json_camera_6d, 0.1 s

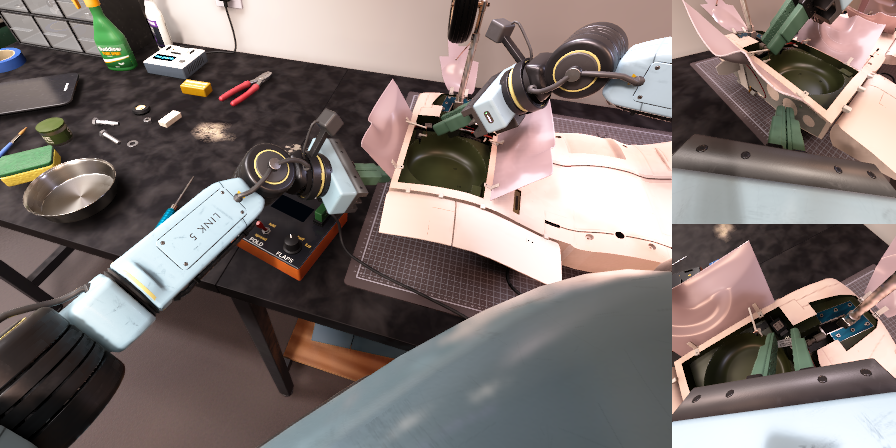R 188 -172 576, -52 10 85, 61 -66 45, 20. L 79 -83 557, 84 -10 53, 38 81 -46, 0. Camera 1323, 0 -64 -77
{"right": {"position": [0.188, -0.172, 0.576], "rotation": [-0.604, -0.746, -0.279, 0.607, -0.658, 0.445], "gripper": 0.020}, "left": {"position": [0.079, -0.083, 0.557], "rotation": [0.384, -0.583, -0.716, 0.377, 0.807, -0.455], "gripper": 0.000}}

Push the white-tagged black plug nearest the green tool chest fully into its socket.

{"right": {"position": [0.188, -0.172, 0.576], "rotation": [-0.592, -0.748, -0.300, 0.609, -0.659, 0.442], "gripper": 0.019}, "left": {"position": [0.080, -0.083, 0.557], "rotation": [0.384, -0.584, -0.716, 0.378, 0.806, -0.455], "gripper": 0.005}}
